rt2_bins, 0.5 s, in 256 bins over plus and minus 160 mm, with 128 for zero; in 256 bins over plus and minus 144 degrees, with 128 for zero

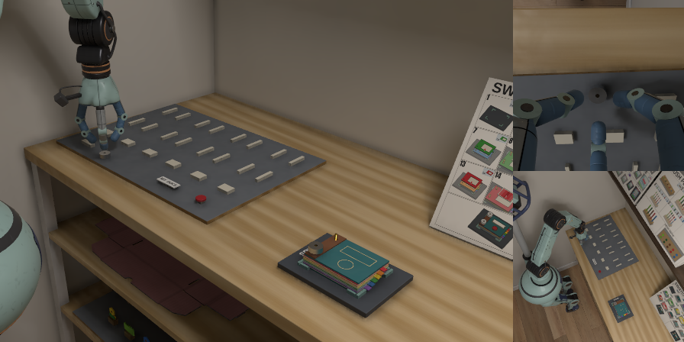R 354 211 55, 0 0 -100, 50 87 0, 37, tips 0 -27 146, 23 14 146, -23 14 146. Base. Camera -264 -878 580, 64 62 -44, 70 -71 2

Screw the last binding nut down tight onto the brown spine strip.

0 127 128 106 128 128 128 188 128 128 128 128 128 128 128 128 128 128 128 128
